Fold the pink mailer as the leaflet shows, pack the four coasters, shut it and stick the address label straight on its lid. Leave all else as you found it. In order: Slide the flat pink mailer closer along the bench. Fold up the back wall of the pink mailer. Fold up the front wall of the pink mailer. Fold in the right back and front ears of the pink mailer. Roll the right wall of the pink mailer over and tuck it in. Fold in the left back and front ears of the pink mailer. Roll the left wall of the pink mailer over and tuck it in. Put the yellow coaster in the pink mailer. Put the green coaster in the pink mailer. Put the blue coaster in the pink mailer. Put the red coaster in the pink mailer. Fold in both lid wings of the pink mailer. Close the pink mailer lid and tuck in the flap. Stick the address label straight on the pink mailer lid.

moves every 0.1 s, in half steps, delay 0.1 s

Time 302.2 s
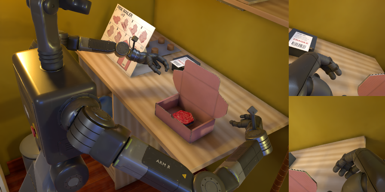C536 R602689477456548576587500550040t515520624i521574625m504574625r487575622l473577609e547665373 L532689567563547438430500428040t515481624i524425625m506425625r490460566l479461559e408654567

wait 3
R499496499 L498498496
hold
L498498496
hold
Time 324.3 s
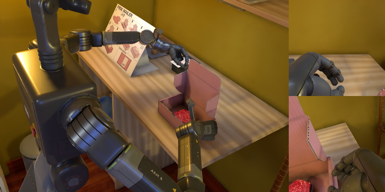C536 R569703485491564576599500512019t515530624i521564626m503564626r487565621l472567610e537678367 L556681566548562438417509444006t516462623i523441624m506441624r490460565l478461558e435653565

L477548474468506493500
L486532461477504496500
L495514466
L498504482
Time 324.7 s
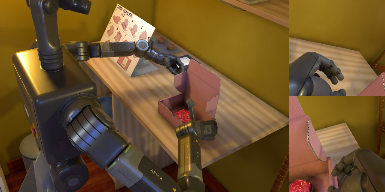C536 R569703485491564576599500512019t515530624i521564626m503564626r487565621l472567610e537678367 L552690561548545425415501447016t515468624i524438625m506438625r490460566l478461560e433664562

hold
hold
hold
R499500499
R499506499
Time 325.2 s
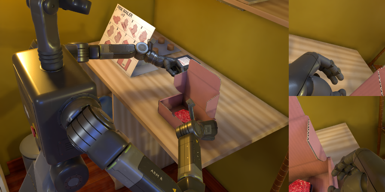C536 R569703485491564576599500512019t515530624i521564626m503564626r487565621l472567610e537678367 L552691559548544424415500447016t515469624i524438625m506438625r490460566l478461560e433665562

R499512499
R499514499
R499518499t498499501
R499520499
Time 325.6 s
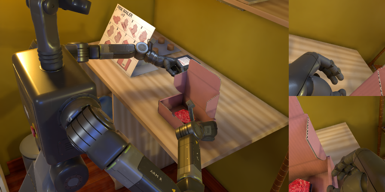C536 R569704485491564576599500512019t518530624i521564626m503564626r487565621l472567610e537678367 L551690559548544424415500447016t515469624i524438625m506438625r490460566l478461560e433665562

R500520500t494498501
R499518501t492498501
Rt490497501
Rt488497500
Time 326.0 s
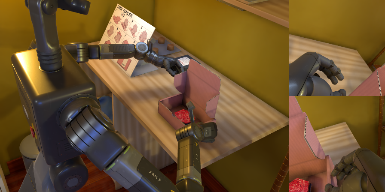C536 R569705484491563577599500512018t522531625i521564626m503564626r487565621l472567610e536679367 L551690559548544424415500447016t515469624i524438625m506438625r490460566l478461560e433665562

Rt487497500
R499518501t485496500 L501500499
R499522501t484496500 L505500488
R497524500t483496500 L511500475500502500500
R497528500t482496499 L516500466
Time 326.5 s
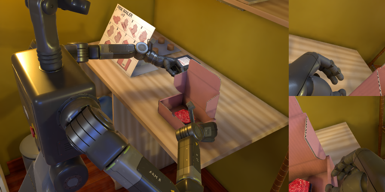C536 R569705484491563577599500512019t521531624i521564626m503564626r487565621l472567610e536679367 L551690558548544424415500447016t515469624i524438625m506438625r490460566l478461560e433665562

Rt481495499 L518498465
R500530500t480495499 L516500466
Rt479495499 L518500468
R499532499t478495499 L519500466
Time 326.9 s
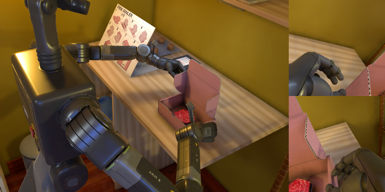C536 R569705485490562578599500512019t520531624i521564626m503564626r487565621l472567610e536679367 L554690552547544423415500448016t515469624i524438625m506438625r490460566l478461560e434665561

Rt477495499 L521498468e516492501
Rt476495498 L522500466e516492501
R499534499t475494498 L524500467e517494499
Rt475494498 L524502467e520496496
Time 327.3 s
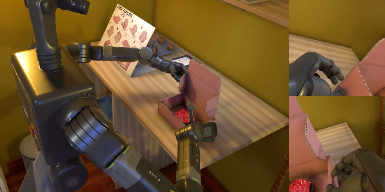C536 R569705485490562578599500512018t520531624i521564626m503564626r487565621l472567610e536679367 L557690546547544423415500448016t515468624i524438625m506438625r490460566l478461560e437665561

Rt474493498 L524500467e520496496
Rt473493498 L525500466e520494496
Rt473493497 L522502469e520496496
Rt472492497 L517500481e515496498
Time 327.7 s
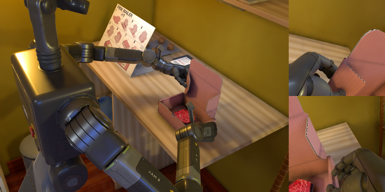C536 R569705485490562578599500512018t519531624i521564626m503564626r487565621l472567610e536679367 L561690540547544423415500448017t515469624i524438625m506438625r490460566l478461560e440664560

L511500491e507498498
L506500500500500500500e503500500
Rt472492498
Rt473491498
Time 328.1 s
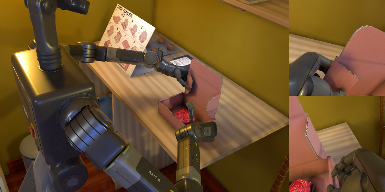C536 R569705485490562578599500512019t518531624i521564626m503564626r487565621l472567610e536679367 L563690537547544423415500448017t515470624i524438625m506438625r490460566l478461560e442663560

Lt501499500
Rt473490498 Li500505500m500505500
Rt474490498
Rt474489498 Lt500499500i499500500m500506500
Lt501493499i499501500m500501499
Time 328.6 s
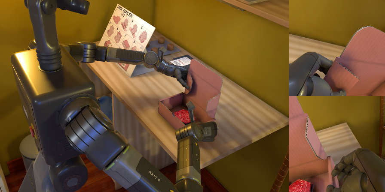C536 R569705485490562578599500512019t518530624i521564626m503564626r487565621l472567610e536679367 L563690537547544423415500448015t515470625i524440626m506441626r490460566l478461560e442663560

Lt501488497i499503499m500502498r500500498l501500498
Rt474488498 Lt502484495i499507498m499505497r500500497
Lt501488496m499506497r500500497l501499497
Lt501491497i499506498m500507497r500500497
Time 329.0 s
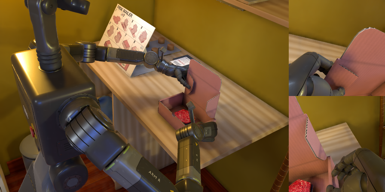C536 R569705485490562578599500512019t518530624i521564626m503564626r487565621l472567610e536679367 L563690537547544423415500448006t515463623i523442625m506442625r490460564l479461558e442663560

Rt475488498 Lr500500497l501500498
Lt501495499i500504499m500504499r500500497l500500498
Rt475488498 Lr500500497l500500498
Ll500500498
Rt475488498 Lt501493498m500504498r500499497l500499498
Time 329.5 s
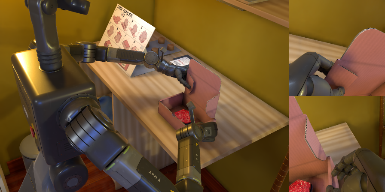C536 R569705485490562578599500512020t519529624i521564626m503564626r487565621l472567610e536679367 L563690537547544423415500448005t515463623i524443625m506443625r490460560l479460554e442663560

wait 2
Rt476488498 L503502500r500499499l500499498
L504502501
hold
Lt500493498i499504499r499499499
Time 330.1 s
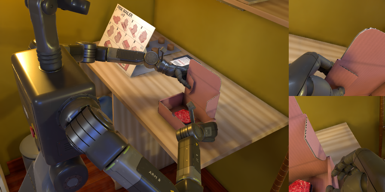C536 R569705485491562578599500512021t519529624i521564626m503564626r487565621l472567610e536679367 L563690537547544423415500448005t515463624i524443625m507444625r490459557l478458551e442664560

hold
Rt475489499
Lt500495499i499503499m499503499r500499500
Lt500498500i500501500m500501500r501500500
Lt500501500i500499500m500499500r500501500
Rt475489498 Lt500501500i500499500
Lt500502500i500498500m500498500
Lt500502500i500497500m500497500
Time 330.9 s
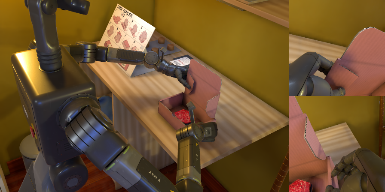C536 R569705485491562578599500512020t519529624i521564626m503564626r487565621l472567610e536679367 L563690537547544423415500448008t515465624i523442625m507442625r490459556l478458551e442664560

Lt500503500i500497500m500497500r500499500
hold
Rt475490499 Lt500501499
hold
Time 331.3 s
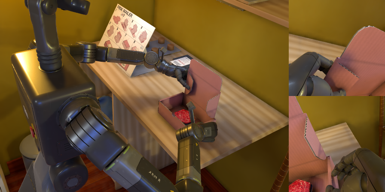C536 R569705485491562578599500512020t519529624i521564626m503564626r487565621l472567610e536679367 L563691537547544423415500448015t515469624i523439625m507439625r490458556l478458551e442664560

L500500503
L493500517
L484500534t501498500
L477500547
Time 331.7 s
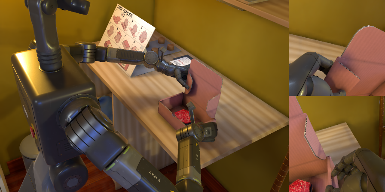C536 R569705485491562578599500512020t519529624i521564626m503564626r487565621l472567610e536679367 L562691540547544423415500448016t515470624i523439625m507439625r490458556l478458551e441664560

L476500548
L476502548t501497500
Rt475489498 L477502547
L477500547t500499500i500499500m500499500r500501501l500500501
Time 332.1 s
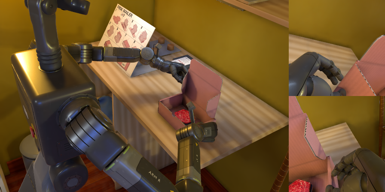C536 R569705485491562578599500512020t519530624i521564626m503564626r487565621l472567610e536679367 L557691547547544423415500448014t516468624i523439625m507439625r490458556l478458551e437665560

L477500547t499501500i500498500m500498500r500500503l500502504
L480500552r500501504l501503504e490496505
L485500550t499502501r500501507l500501503
L492500536r500501505l500500502
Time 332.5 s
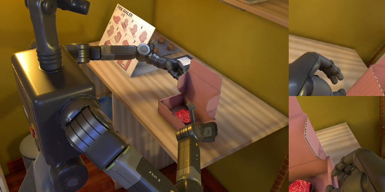C536 R569705485491562578599500512020t519529624i521564626m503564626r487565621l472567610e536679367 L553691557547544423415500448016t515468624i524437625m507437625r490459560l478461554e435666561

Lr500501504l500500502
Lr500500502
L503500500r500500502l501500502
hold
L507488504507500501500t500505500i500495500m500495501l500500502
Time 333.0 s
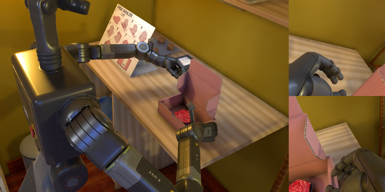C536 R569705485491562578599500512020t519529624i521564626m503564626r487565621l472567610e536679367 L552691560547544423415500448018t515470625i524437625m507437625r490460566l479460557e435665561

L517466507521496503500t500511500i500489500m500489501
L526446510534494507500t500515500i500485500m500485500
L530438511539492508500t500517500i500483500m500483500l501500501
Rt474490498 L530436511540494506500t500516500i500484500m500484500
